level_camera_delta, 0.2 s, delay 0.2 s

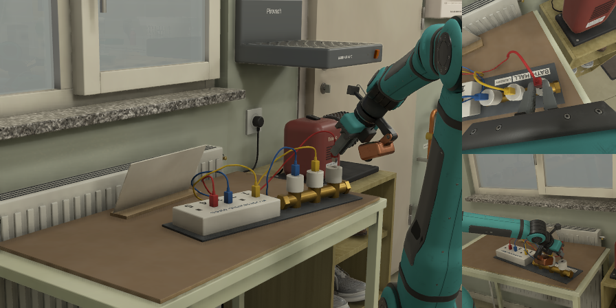R 279 370 1821, -43 76 48, 75 0 66, 14. Base. Camera 512, 0 21 98, 100 -1 0

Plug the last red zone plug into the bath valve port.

R501509500501500501486 B500500500
